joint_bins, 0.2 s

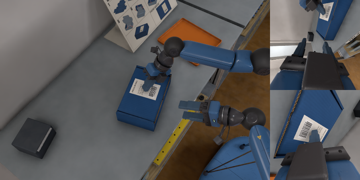R joints -32 36 65 17 -76 -126, 600 188 888, 20 47 -86, 32 80 51, 0. L joints -34 -33 137 -62 -65 -26, 396 213 974, 88 36 -31, -29 -12 -95, 60. Torso joints 661. Base. Camera 205 636 1818, 38 -37 -85, -74 -67 -4

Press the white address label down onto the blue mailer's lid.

127 128 138 127 120 131 4 126 127 129 127 127 130 162 128 128 128 128
